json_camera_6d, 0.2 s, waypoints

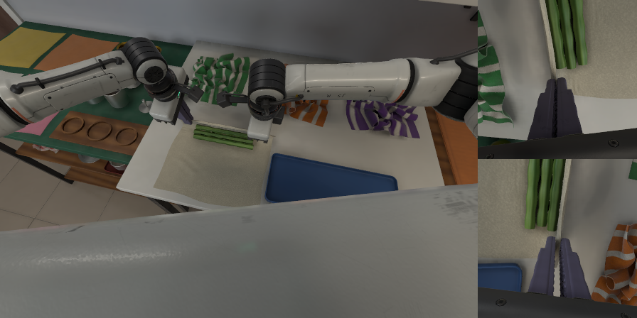R 66 -79 596, 7 19 98, 23 -96 17, 7. L -156 -122 621, 6 21 98, -22 95 -20, 2. Base. Head -6 62. Camera 1327, 0 -47 -88
{"right": {"position": [0.066, -0.079, 0.596], "rotation": [-0.971, -0.209, 0.113, 0.226, -0.959, 0.171], "gripper": 0.007}, "left": {"position": [-0.156, -0.122, 0.621], "rotation": [0.973, 0.205, -0.101, -0.222, 0.955, -0.197], "gripper": 0.002}, "base": [0.000, 0.000, 0.000], "head": [-0.104, 1.082]}

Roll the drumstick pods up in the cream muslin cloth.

{"right": {"position": [0.064, -0.070, 0.589], "rotation": [-0.971, -0.209, 0.114, 0.217, -0.974, 0.064], "gripper": 0.008}, "left": {"position": [-0.158, -0.113, 0.613], "rotation": [0.974, 0.204, -0.102, -0.213, 0.973, -0.087], "gripper": 0.004}, "base": [0.000, 0.000, 0.000], "head": [-0.103, 1.081]}
